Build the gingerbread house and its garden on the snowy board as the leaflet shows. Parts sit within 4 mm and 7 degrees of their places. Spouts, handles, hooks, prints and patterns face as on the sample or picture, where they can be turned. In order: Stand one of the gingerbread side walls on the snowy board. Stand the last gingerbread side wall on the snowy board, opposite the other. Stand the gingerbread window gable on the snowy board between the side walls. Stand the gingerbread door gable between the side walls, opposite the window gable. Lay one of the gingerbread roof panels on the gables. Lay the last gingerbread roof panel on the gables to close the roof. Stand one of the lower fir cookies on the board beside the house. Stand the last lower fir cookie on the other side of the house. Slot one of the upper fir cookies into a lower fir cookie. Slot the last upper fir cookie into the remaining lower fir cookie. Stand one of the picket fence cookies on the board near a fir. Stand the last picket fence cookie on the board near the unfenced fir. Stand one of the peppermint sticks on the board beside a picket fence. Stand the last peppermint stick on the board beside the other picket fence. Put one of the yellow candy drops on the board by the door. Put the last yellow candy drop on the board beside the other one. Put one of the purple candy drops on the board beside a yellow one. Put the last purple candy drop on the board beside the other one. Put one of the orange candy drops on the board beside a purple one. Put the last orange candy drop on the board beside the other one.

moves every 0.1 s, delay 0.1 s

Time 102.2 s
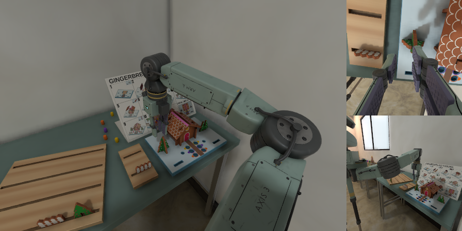C535 R485597366497600500575502566025e555556309

R468494464499481503500
R471498466500481503500
R472500468500482503500
R472500469500482504500
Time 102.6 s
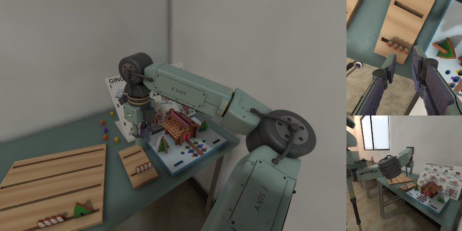C535 R472594351494600499554504584025e554556311

R473500470500481504500
R474500470500481504500
R473500469500481504500
R473499469500482503500
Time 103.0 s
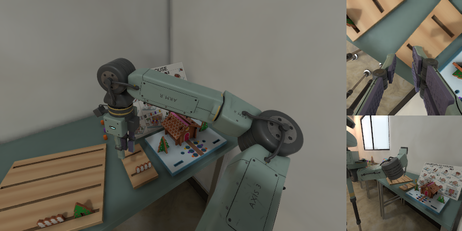C535 R460594337489599497528506596025e551558314

R474499470501482503500
R473499469502482504500
R471500468501482504500
R469502465501481504500
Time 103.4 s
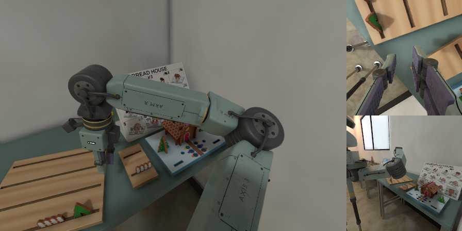C535 R448594324485599496501504600025e545559319

R468505464502482504500
R471511467502484504500
R478518475501487503500
R488521485500491502500
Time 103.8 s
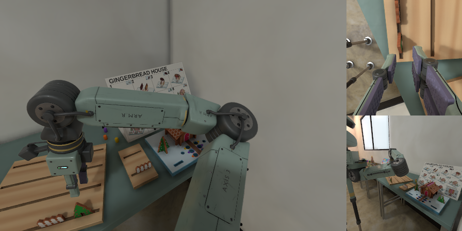C535 R435598310481598495476500597025e534560325

R495518493500495502500
R499511498
R500504501
R500501501
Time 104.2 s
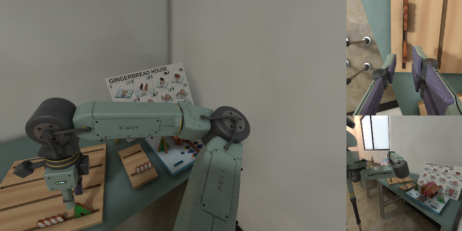C535 R433604307480598494469500595025e532564327

hold
hold
R501505500500501500500
R501512501
R501518501500501500500
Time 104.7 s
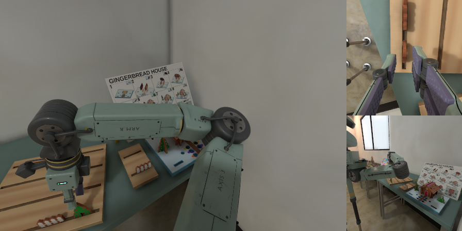C535 R433606307480598494470500595025e532565327

R500520501
R500515500
R500509500
hold
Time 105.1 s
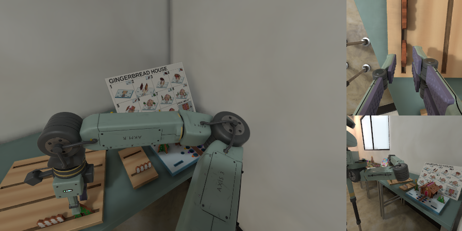C535 R433613307480598494471500596025e533568327

R500501500
hold
hold
R500500500500500500475
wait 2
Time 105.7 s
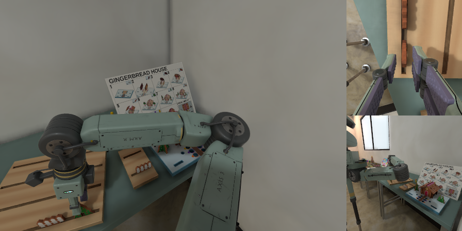C535 R433613307480598494471500596024e533569327

hold
hold
hold
hold
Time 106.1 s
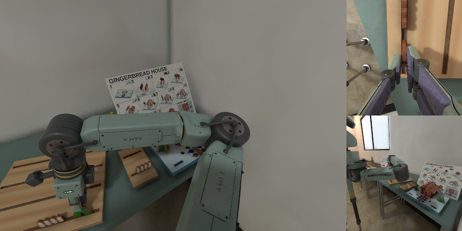C535 R433613307480598494471500596007e533569327

hold
R500496500
R500488500
R502477502500502499500
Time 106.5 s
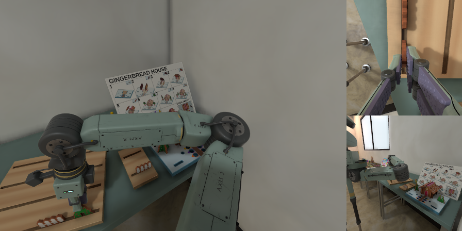C535 R433613307480598494471500596007e533568327

R506464505500504499500e501486497
R515461513499506499500e511487492
R526467524499508499500e524490486
R535478532500510499500e531499483
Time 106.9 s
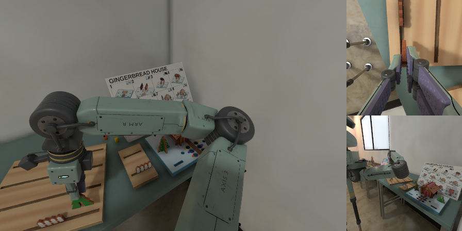C535 R437599310480598495476500597007e535563325

R539489535500511499500e532504481
R539495536500512498500e531506481
R540498536500512498500e529505480
R540499537501513498500e529494475
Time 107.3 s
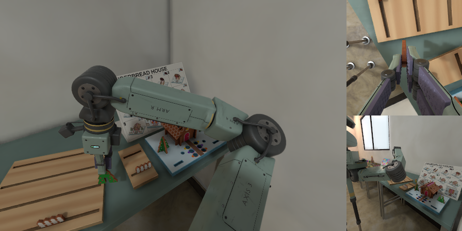C535 R453593324481598497492501600007e549564317

R540498537501514499500e527487472
R540496536501514499500e522491476
R539494536500514499500
R540493537500514499500
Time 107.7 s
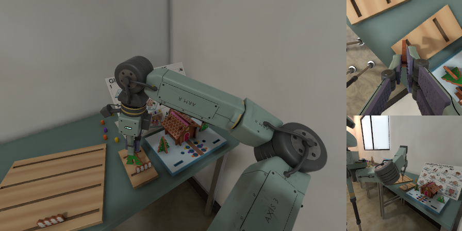C535 R470592340482598502512501599007e560561307

R538491536501514499500
R538489535501515499500e507486486
R539487536501515499500e505477484
R539486537501515500500e503482488
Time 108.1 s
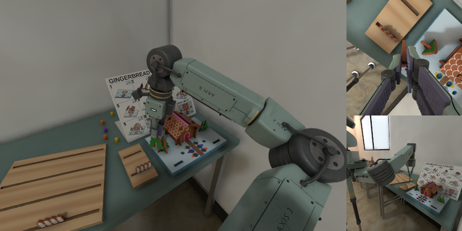C535 R487588356484599505534501594007e564559301

R538486537502515500500
R537488536501514500500
R539488536501514500500
R539490536501514500500
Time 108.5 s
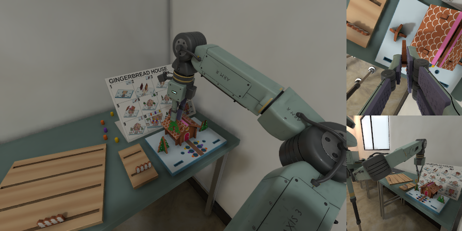C535 R504582371485598509553500585007e564553298

R539491537502514500500
R538494537502512500500
R538498537501512500500
R537506536501511500500
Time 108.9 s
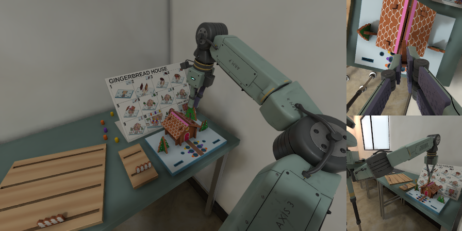C535 R522578387486598513569500572007e561552301

R536516535502511500500
R529526528502509500500
R518533519501507500500
R509532510501505500500
